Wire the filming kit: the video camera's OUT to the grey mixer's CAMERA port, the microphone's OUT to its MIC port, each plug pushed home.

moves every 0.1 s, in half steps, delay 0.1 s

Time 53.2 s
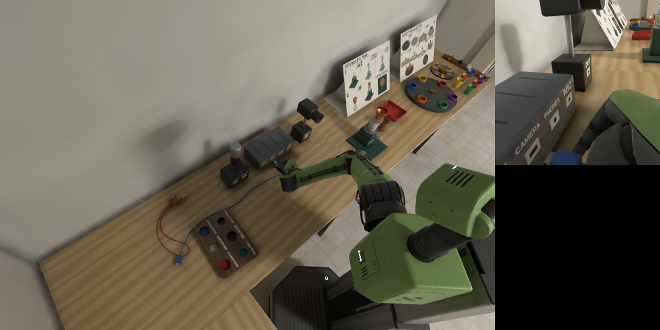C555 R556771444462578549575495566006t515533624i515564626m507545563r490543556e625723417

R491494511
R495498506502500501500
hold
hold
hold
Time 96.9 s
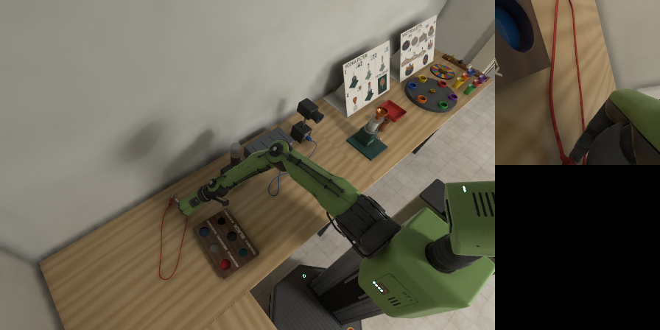C555 R449774387452580536437497422001t516536625i516558626m507545563r490544556e542689398

R536488503495452487500
R540488503495456487500
R532502501498472495500
R517518501502490505500
R507526499505504509500t502513495i502487495
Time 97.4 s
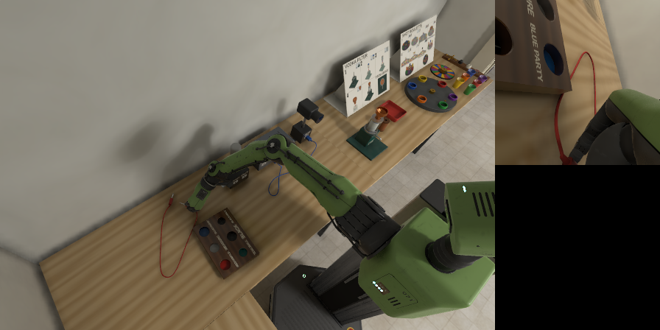C555 R457772387449585513471498404001t516536625i516558626m507545563r490544556e540683399

R501524498505508509500t501509497i501491497
R499514497t501508498i501493498r500499501
R499506497502504501500m500500501
Ri501492498r500499502
R500500500m500500502
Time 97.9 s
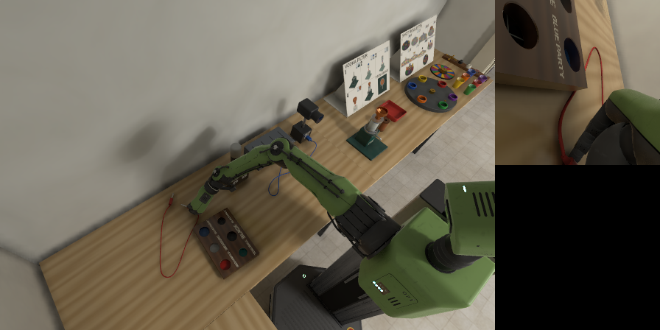C555 R458777387445582518467499406002t516535625i516559626m507545563r490543556e544688399

Rt501506498i500494498m500500501
Rt500502499i500498499m500500499r500500499
Rt500499500i500501500m500500499
Rt500498500i500502500
Rt500497500i500503500
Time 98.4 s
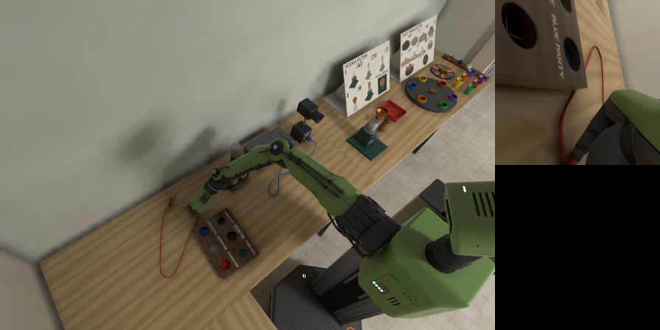C555 R458777387446582518467499406003t515534625i516560626m507545564r490542557e543688399

Rt500496500i500504500
Rt500494500i500507500m500501503r500499504
Ri499505499m500500504r500498506
Rr500498506
Rm499497505r500499505
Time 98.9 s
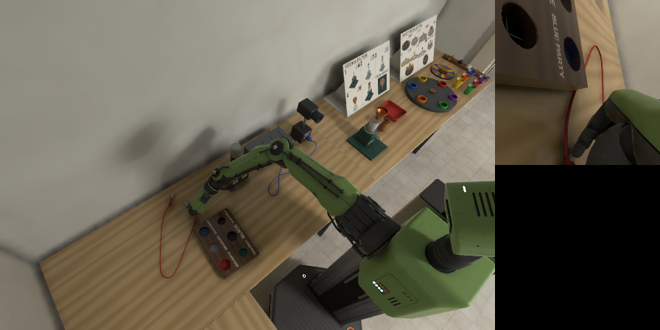C555 R458777387446582518467499406013t515528625i515567626m507545566r490541560e543688399

Ri500499500m499498505
Ri500499500r500500502
R498498499m500500502
R487482499497502497500m500501502r500500501
R477468498494508493500
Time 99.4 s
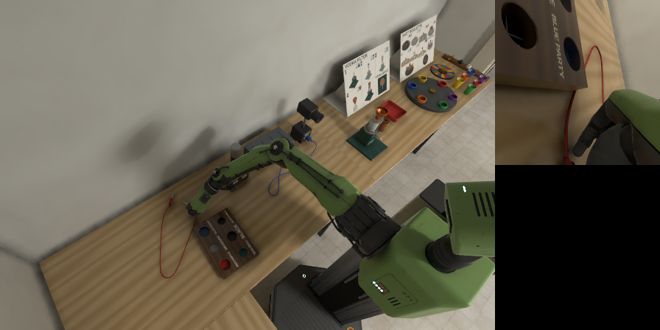C555 R458777387446582518467499406013t515527625i515567626m506542572r490540565e543688399

R474472495490524489500
R479484493487540485500m500501501
R485496493484550486500
R490502493483552490500m500500501
R494506493483552494500
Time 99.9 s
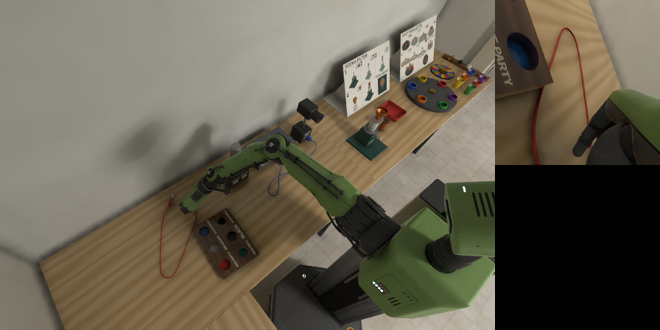C555 R453772386459589522444495418014t515527625i515567625m506544574r490540566e539682398

R496504494484552497500
R498504495483554499500
R500502496482552501500
R502500495481552503500
R504500495480552504500
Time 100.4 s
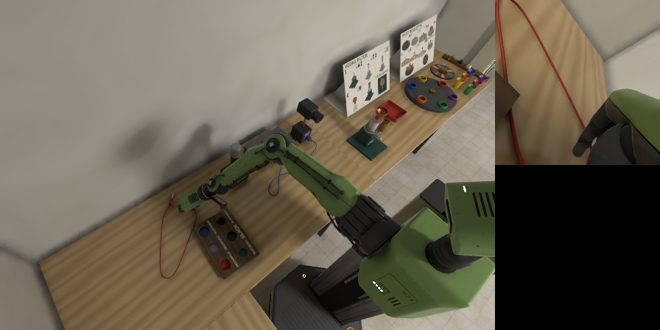C555 R453773385474594523410486459013t513528624i515567625m506543574r490540566e539682398

R504498495481552507500t503499500
R505496498480552511500
R507492499481552513500t501499500
R511488500483550514500
R513484499482548516500t499500500
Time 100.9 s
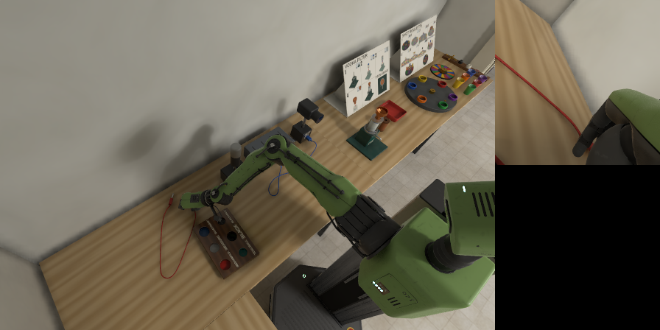C555 R454772384476595518403476503013t516527624i515567625m506543574r490540566e540684398

R514484502483548519500
R516484503485550519500
R518484504486550520500
R516488503489550519500
R511492500488550517500
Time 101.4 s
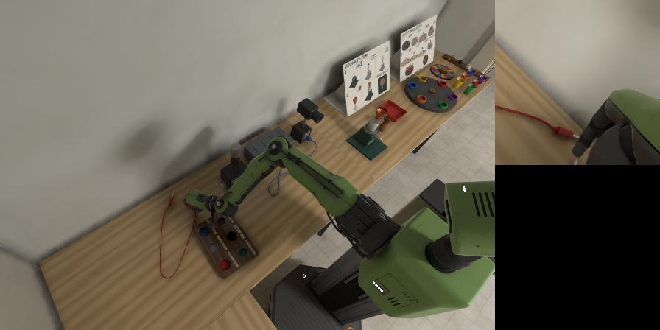C555 R458768385468594516420465548014t515527624i515567625m506543574r490540566e542688399

R506496496484550517500
R502494496481548518500
R502492496480546520500
R503490497479546523500
R507490499478546525500
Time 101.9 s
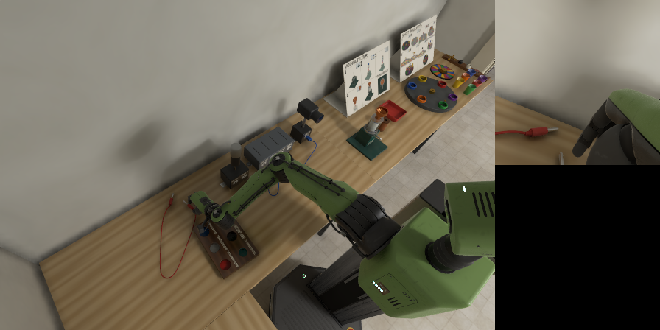C555 R459766384461591517455465582014t515527624i515567625m506543574r490540566e546703393

R509488500480544526500
R510488498482544525500
R512490497482544525500
R514492498481546527500
R516494498483546528500
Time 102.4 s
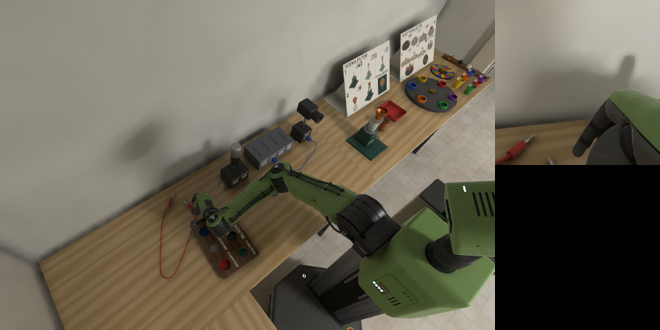C555 R460763383449584520500477597014t515527624i515567625m506543574r490540566e545711388

R517500497484546526500
R520510496486544522500
R518524495487536514500
R511534496489524506500
R505526498
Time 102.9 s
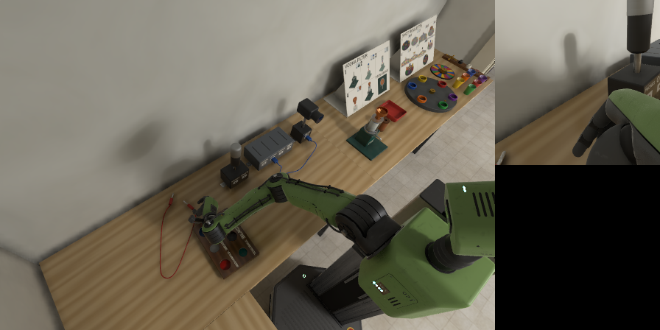C555 R465765383442576530540495591014t515527624i515567625m506543574r490540566e544718381

hold
R502500501500500500500
hold
R498500499500502500500
R492502503498506499500
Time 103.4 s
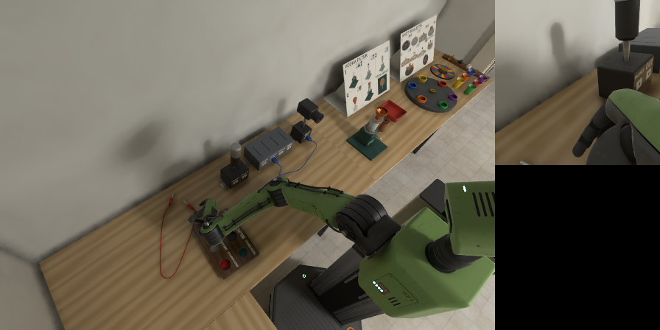C555 R465768383443576531545498589014t515527624i515567625m506543574r490540566e544720379

R484506506497512497500
R475510511494520493500
R472514514493524492500
R472520514492520490500
R477522512492516490500
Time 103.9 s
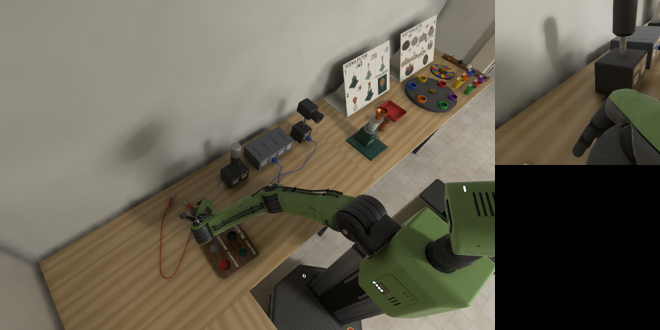C555 R461771385450580535556499583014t515527624i515567625m506543574r490540566e538721371

R485522509493508492500
R490522507494502495500
R496520505
R497516501496498498500
R498510499
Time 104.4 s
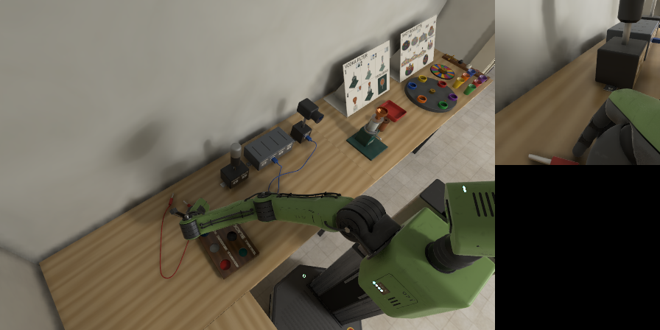C555 R457777387458585533562501578014t515527624i515567625m506543574r490540566e532721364

hold
hold
Rt500504500i500495500
hold
Rt499505500i500494500
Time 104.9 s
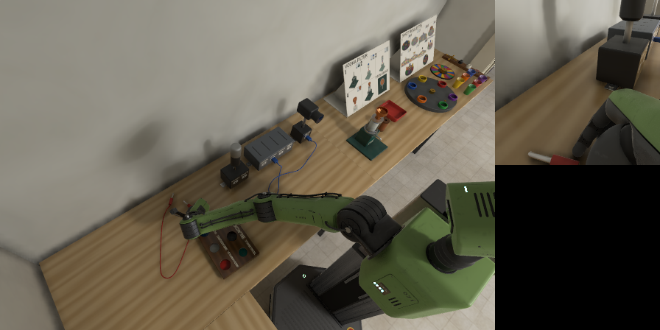C555 R457777387458585532562501579011t515529624i515566626m506543574r490540566e532721363

Rt499504500i500493500
Rt500504500i501493499
Rt500504500i501491499
Rt500504500i501492499
Rt500501500i500496499
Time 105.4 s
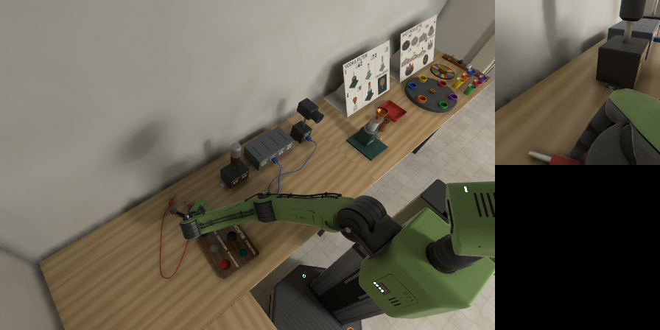C555 R457777387458585532562501579002t515535624i516560626m506543574r490540566e532721363

Rt500506497i501491496m500500498r500500498
Rt501512495i502486494m500500497r500500497
R500502500500500500500t501513495i502485494m500500497r500500497
R503494499502502501500t501512496i502486495m500500497r500500497
R503484499503502503500m500500497r500500497
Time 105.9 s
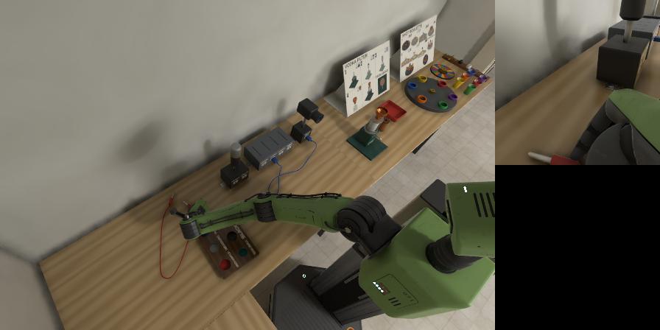C555 R457777387458585532562501579001t515535624i516558625m506544571r490540563e532721363

R500476500505500504500t501508498i502491498m500500497r500500497
R503472499505500504500t501505499i501495499m500500497r500500497
R503470499505502504500t500505499m500500497r500501498
R500476500m500500497
R500488500502500501500m500501498r500502499
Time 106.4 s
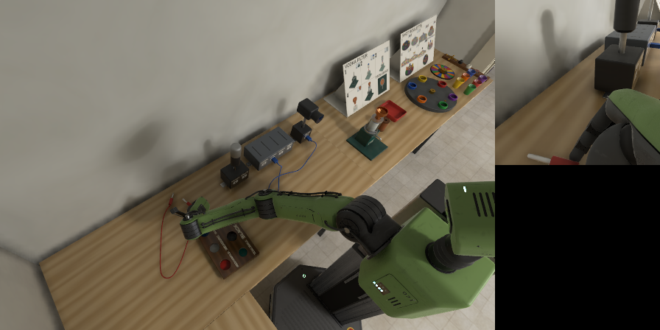C555 R457771387456582536563500578002t515534624i516559626m506544567r490541558e533720366

hold
hold
hold
R504484495504496502500
R512468488508488501500
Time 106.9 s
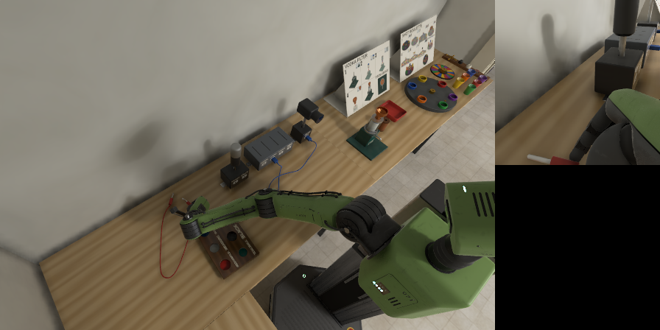C555 R458770387455582536562500578002t515534624i516559626m506545565r490542558e533720367

R529462476511478500500
R545466463513468501500
R559474452511460500500t502508498i501493498
R570478448509458500500t502509497i501492497m500500499r500500499
R578482443505454498500t502510497i501491497m500500498
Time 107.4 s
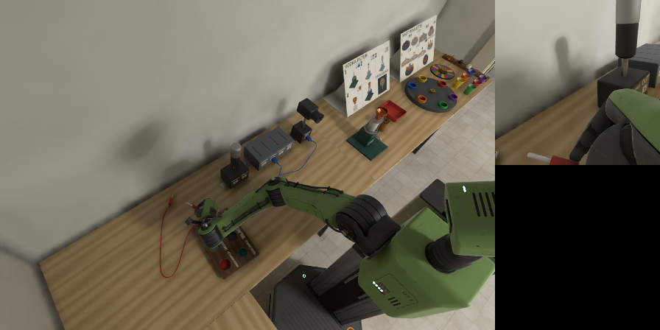C555 R468761378445578531540492591002t515535624i516559626m506545565r490542558e542719378

R587486438502450496500t501511496i501489496r500501499
R591490434495450496500t501513496i502488496
R589490435491450496500i502487495m500500499
R571494444489458495500
R548498458489470495500
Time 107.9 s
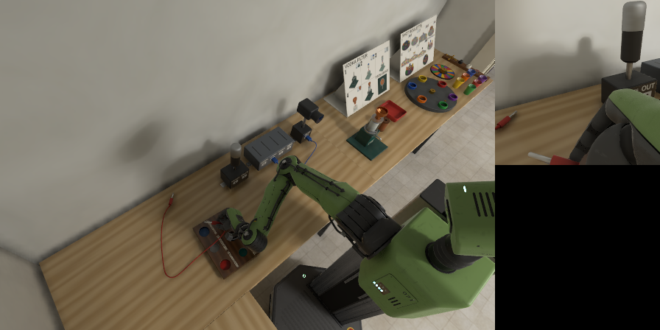C555 R490757362439579503497494600001t515535624i516558625m506545563r490543556e554708395

R522502475493484497500r499500499
Rt502511496i502490496
R502502496t501507498i501494498
Rt501505499i501496499m500500501r500500501
hold
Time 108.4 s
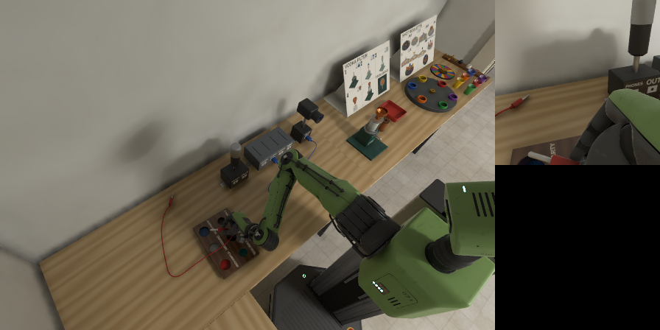C555 R494757357441581494487498599002t515535624i516559625m507545563r489543555e555704398

Rm500500502r501499502 B500500495
Rt501506498i501493498 B500500486
B500500475
R501500503 B500500464
B500500455
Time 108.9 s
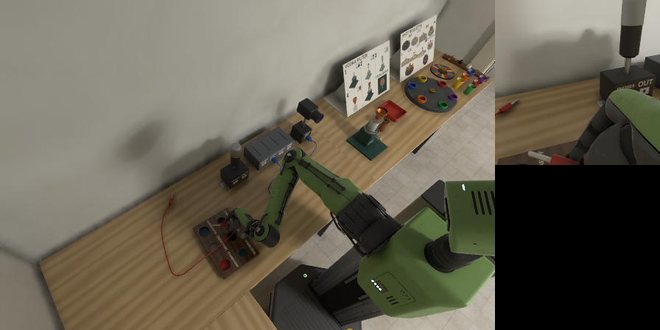C555 R497758363441581497492498600002t516535624i516559626m507545565r490542558e559704401

B500500446
R502500501 B500500438
B500500431
B500500426
B500500422
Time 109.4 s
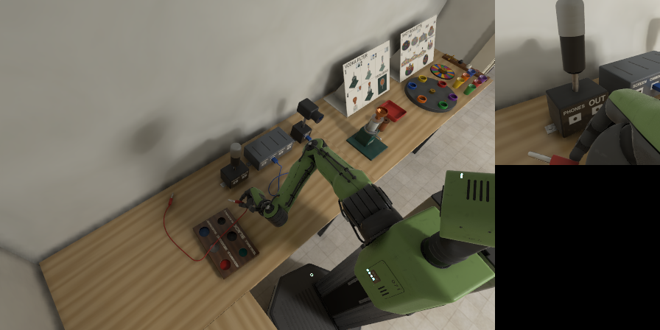C555 R513758390442581510514498599002t516535624i516559626m507545565r490542558e579704412

R502500501500502500500 B500500418
B500500417
B500500416
B500500417
B500500419
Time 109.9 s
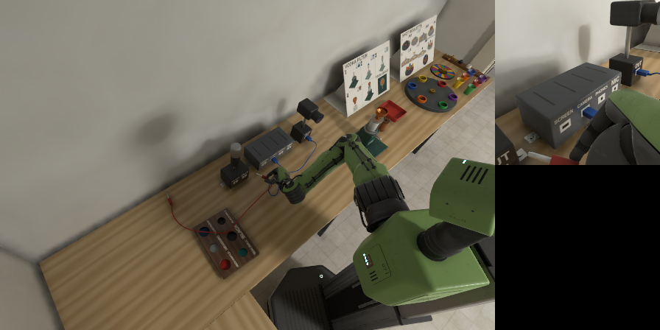C555 R542758419447581527543498590002t516535624i516559626m507545565r490542558e612704421

B500500424
B500500429
B500500435
R498498499 B500500442
B500500451
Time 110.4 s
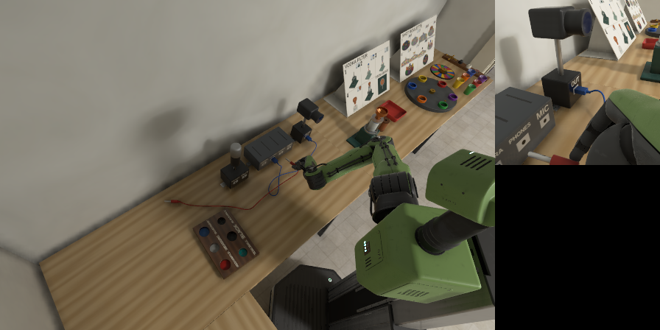C555 R575758437456581540565498576002t516535624i516559626m507545565r490542558e644704420

B500500460
B500500470
B500500480
R498498499 B500500491
R496498498500498500500
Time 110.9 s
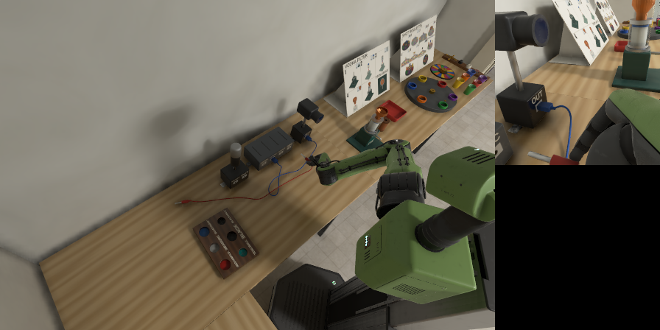C555 R590758442461580545574498568002t516535624i516559626m507545565r490542558e659704417

hold
hold
hold
R493516516497504497500
R485534533494508493500
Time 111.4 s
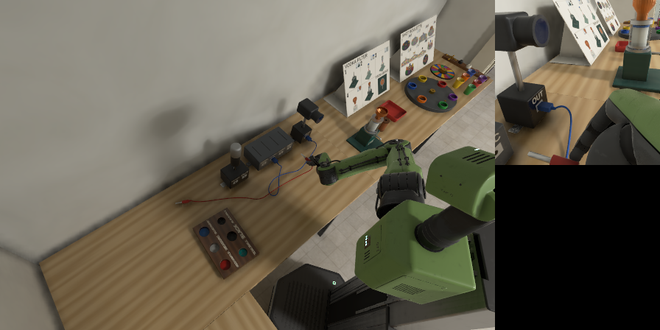C555 R590758442461581544573498568002t516535624i516559626m507545565r490542558e659704417

R478542543493510497500
R479540541495512502500t500508498i501492498
R487526525t500509497i501490497m500500499r500500499
R496508509t500510497i501489497
Rt501509497i501491497m500500498r499501499
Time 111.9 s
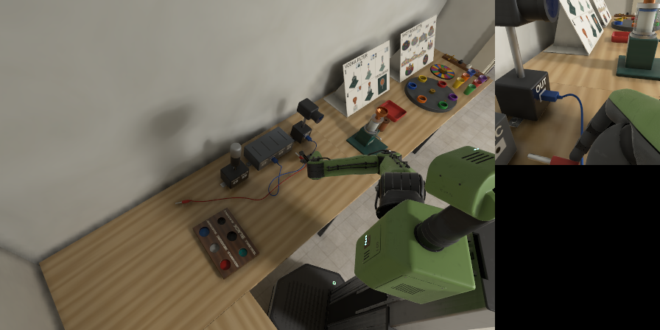C555 R585767451466583544578500562001t515536624i516559626m507545564r490542557e654715412

Rt501506498i501494498m500500499
Rm500500501
Rr500499501
R500500500
R502500501
hold
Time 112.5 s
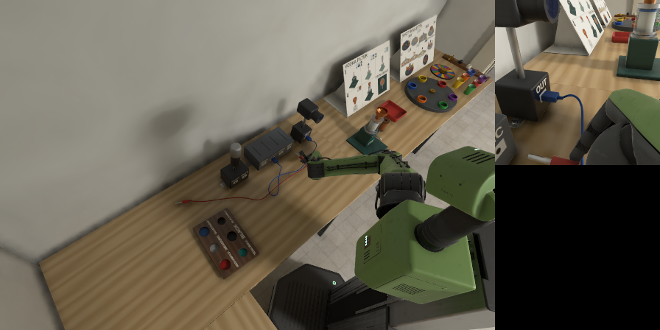C555 R586767451465583544578500562002t515535624i516559626m507545564r489542557e654715412

hold
hold
R495502506499502497500
R489504515499504497500
R481506522498504495500
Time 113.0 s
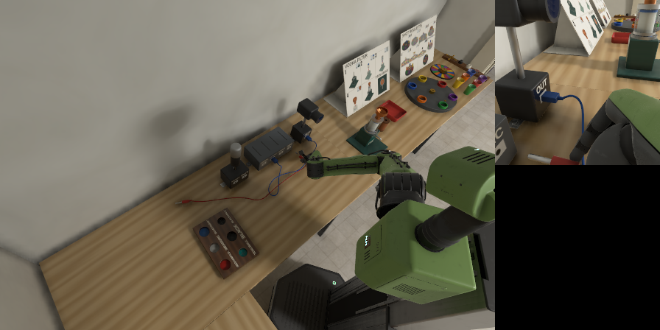C555 R585767452467583544579499562002t515535624i516559626m507545564r489542557e653715412

R478506525496504494500
R479504523496504494500
R482502520497502497500
R486502516
R491502511
